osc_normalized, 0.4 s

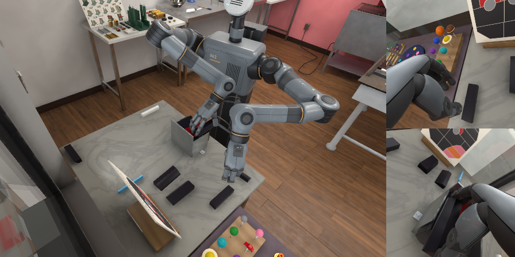R 378 50 134, 0 -10 -100, 97 -24 2, 96, tips 17 -19 119, 30 114 120, 6 113 123, -18 102 121. L 585 260 178, -9 -10 -99, -88 -47 12, 35, tips 16 -21 124, 26 -73 124, 6 -72 125, -13 -41 67. Base. Camera 1081 378 854, -63 -35 -69, -53 84 6

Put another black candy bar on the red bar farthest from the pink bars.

[0.008, -0.002, -0.057, 0.000, 0.000, 0.000, -1.00, 0.000, 0.000, 0.000, 0.000, 0.000, 0.000, 0.000, 0.000, 0.000, 0.000, 0.000, 0.000, 0.000, 0.000, 0.000, 0.000, 0.000, 0.000, 0.27, 0.000, 0.000, 0.000, 0.000, 0.000, 0.000, 0.000, 0.000, 0.000, 0.000, 0.000, 0.000, 0.000, 0.000, 0.000]
